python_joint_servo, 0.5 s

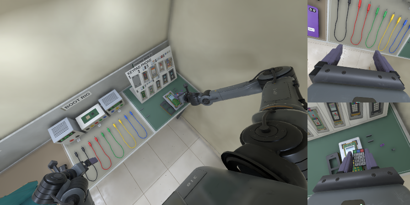R joints 29 76 -89 100 11 -29 -90, 412 -462 76, 64 -8 -77, -12 -99 0, 37. L joints -8 11 -6 128 38 -115 160, 370 269 227, 12 -10 -99, 9 -99 11, 94. Torso joints 600. Base. Head -40 66. Camera 206 -38 890, 31 -26 -91, -64 -77 0
right.servo_j([0.510, 1.320, -1.559, 1.751, 0.197, -0.503, -1.566])
right.gripper.move(0.037)
left.servo_j([-0.134, 0.197, -0.101, 2.227, 0.655, -2.012, 2.787])
left.gripper.move(0.094)
torso.move(0.600)
base.move(0.000, 0.000, 0.000)
head.move(-0.693, 1.150)

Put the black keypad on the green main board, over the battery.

right.servo_j([0.466, 1.282, -1.597, 1.734, 0.287, -0.429, -1.699])
right.gripper.move(0.034)
